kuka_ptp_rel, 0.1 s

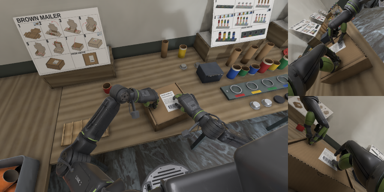R joints 11 28 -50 136 -28 -64 50, 424 -51 102, 63 15 -76, 74 19 65, 5, tips 15 34 123, 15 65 126, 6 43 74, -10 40 66, -21 39 60. L joints 44 39 -44 109 83 -67 -30, 432 64 94, 5 -22 -98, -19 96 -22, 0, tips 17 -46 121, 25 -49 125, 7 -44 122, -10 -43 57, -22 -41 52. Torso joints 382. Base. Camera 82 173 686, 58 -10 -81, -21 -98 -3

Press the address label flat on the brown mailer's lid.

R: PTP_REL {A1 -0.12, A2 0.01, A3 -0.27, A4 0.05, A5 -0.37, A6 -0.06, A7 0.17}
R: GRIP(23.1)
R: SET_thumb({thumb_x -0.2, thumb_y -1.5, thumb_z 0.3})
L: PTP_REL {A1 -0.05, A2 0.03, A3 0.01, A4 0.02, A5 0.00, A6 0.03, A7 -0.03}
L: SET_thumb({thumb_x 0.8, thumb_y -2.0, thumb_z 0.1})
L: SET_index({index_x 0.1, index_y -0.1, index_z -1.0})
L: SET_ring({ring_x 0.0, ring_y 0.0, ring_z -1.0})
